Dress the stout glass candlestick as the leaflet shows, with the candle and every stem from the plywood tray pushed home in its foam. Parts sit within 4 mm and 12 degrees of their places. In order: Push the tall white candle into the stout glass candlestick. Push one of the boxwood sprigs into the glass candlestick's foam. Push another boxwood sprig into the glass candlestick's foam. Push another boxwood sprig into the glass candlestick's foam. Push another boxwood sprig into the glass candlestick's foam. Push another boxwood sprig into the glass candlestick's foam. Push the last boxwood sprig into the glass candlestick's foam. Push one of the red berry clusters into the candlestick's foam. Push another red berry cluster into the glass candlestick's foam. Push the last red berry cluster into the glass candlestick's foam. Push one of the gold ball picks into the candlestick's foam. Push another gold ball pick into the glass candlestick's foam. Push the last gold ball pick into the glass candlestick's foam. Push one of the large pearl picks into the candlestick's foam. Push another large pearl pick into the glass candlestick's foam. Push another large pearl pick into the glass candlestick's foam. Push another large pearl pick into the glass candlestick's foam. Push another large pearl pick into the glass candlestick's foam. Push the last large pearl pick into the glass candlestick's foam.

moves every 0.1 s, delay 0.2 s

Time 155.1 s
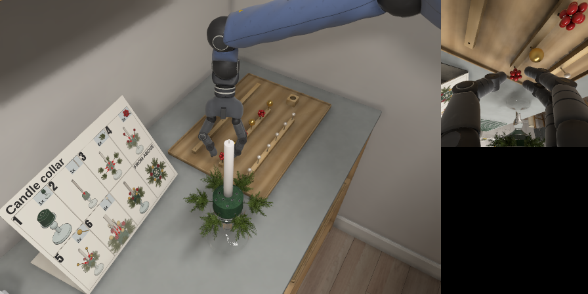C546 R505708438497593463600500491033t500473676i515529677m485528678e596576428

hold
hold
hold
hold
hold
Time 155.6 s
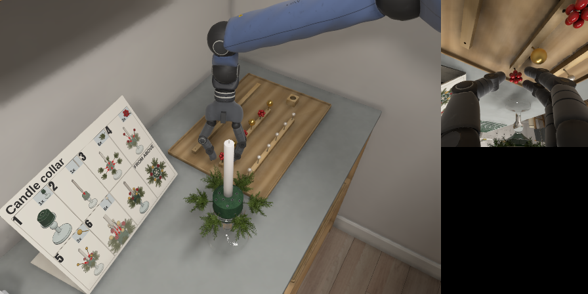C546 R505710437497593463600500491035t500471677i515528678m485528678e596577427

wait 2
Rt500508500i500492500m500491500
Rt500512500i500488500m500488500
Ri500488500
Rt500503499i500497499m500497499
Rt500504498i500496498m500497498
R501498498t500507497i500495497m500497498
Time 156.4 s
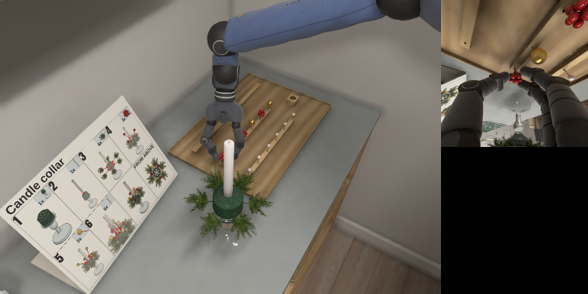C546 R504710437497593463600500491017t500480677i515520679m485518678e596577427

R501497498
R501495499i500494498m500497499
R501491499500499500500t500505499i500495499
R501488498t500503499m500499500
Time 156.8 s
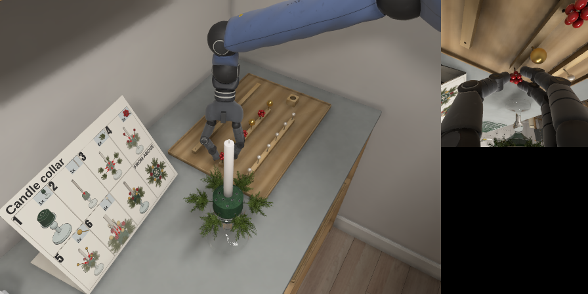C546 R505710437497593463600500491015t500481676i515520678m485517677e596577427

R500484498i500495499
R500481498
R500481498t500504499m500498500
R500485498
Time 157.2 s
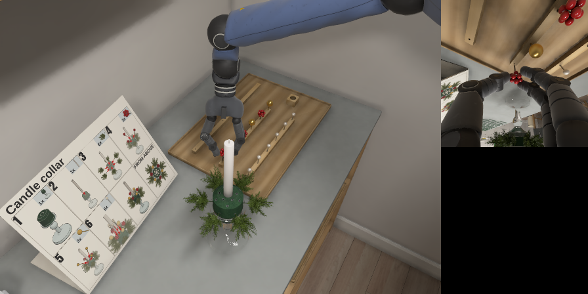C546 R505704437497593463600500492016t500480676i515520678m485517677e598575428

R501491498
R501496499
hold
hold
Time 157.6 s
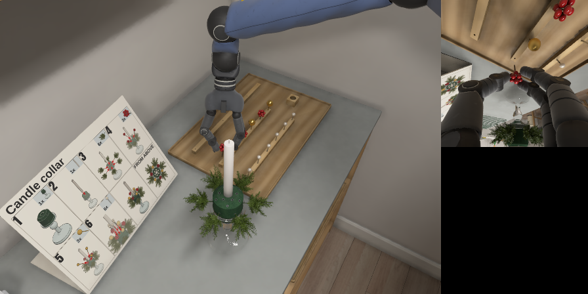C546 R505700437497593463600500492016t500480676i515520678m485517677e599572429

hold
R504488493
R509478489
R512473486501500500500
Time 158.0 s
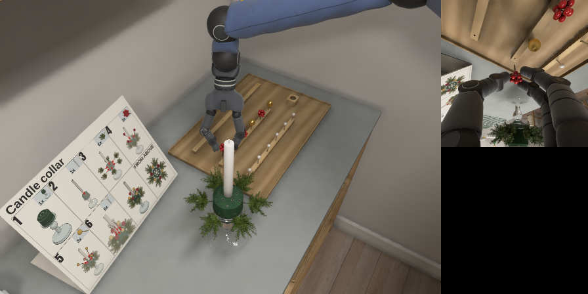C546 R505700437497593463600500492016t500480677i515520678m485517677e599572429

R513471481502498500500t500506498i500494498m500497499
R516467475505495500500
R519462469507493501500
R520458462510491502500t500506498i500493498m500496499
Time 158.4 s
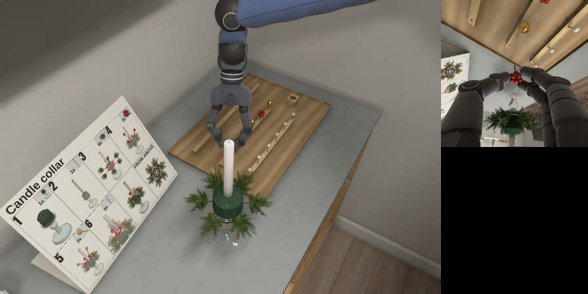C546 R510688430498594465600500494015t500480676i515520678m485516677e608567432

R522458458512489504500t500507498i500492498e530477506
R521461455513489507500e534480504
R520465453513490509500e532484503
R518469450513491511500t500506498i500493498m500497499e532490501
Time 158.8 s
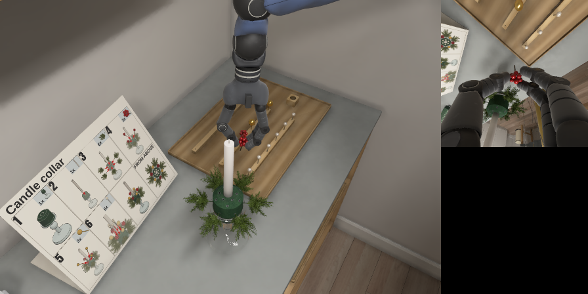C546 R518672415496598481599505509015t500481677i515520678m485516677e623557435

R516475447512491513500t500507498e531498501
R512480445510493515500t500507497m500496499e527499500
R510491442509494515500
R503496443507496515500
